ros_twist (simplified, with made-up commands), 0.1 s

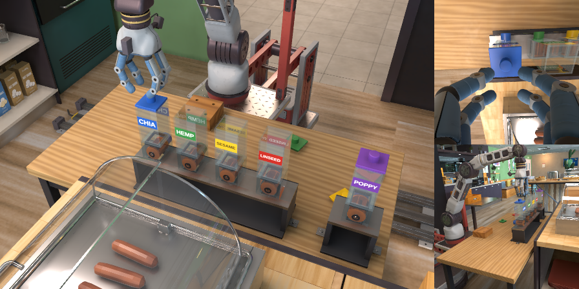R 909 118 324, 2 1 -100, -11 99 0, 31, tips 19 -24 146, 18 24 146, -18 24 147, -18 -24 146. Base. Camera 1538 699 865, -65 -40 -65, -52 86 -1

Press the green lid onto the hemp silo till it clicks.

twist: {linear: {x: -0.083, y: 0.058, z: 0.012}, angular: {x: 0.00, y: 0.00, z: 0.00}}
gripper: {position: 0.032}
thumb: {thumb_x: 0.000, thumb_y: 0.000, thumb_z: 0.000}
index: {index_x: 0.000, index_y: 0.000, index_z: 0.000}
middle: {middle_x: 0.000, middle_y: 0.000, middle_z: 0.000}
ring: {ring_x: 0.000, ring_y: 0.000, ring_z: 0.000}
cmd_vel: {linear: {x: 0.000, y: 0.000}, angular: {z: 0.00}}
